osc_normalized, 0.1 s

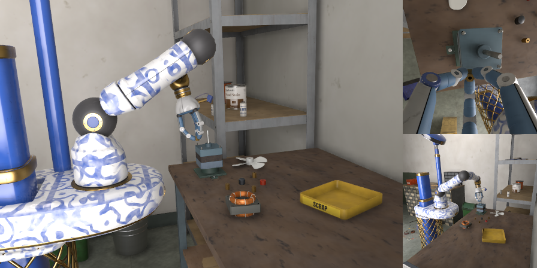R 390 284 136, 21 -21 -95, -54 -84 7, 8, tips 0 -12 146, 10 6 146, -10 5 146. Base. Camera 118 -959 420, 22 95 -21, 97 -24 -5

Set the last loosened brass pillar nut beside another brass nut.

[0.001, -0.012, 0.088, 0.014, 0.000, -0.034, 1.00, 0.000, -0.024, 0.014, 0.026, 0.007, 0.017, -0.019, 0.021, 0.018, 0.000, 0.000, 0.000]
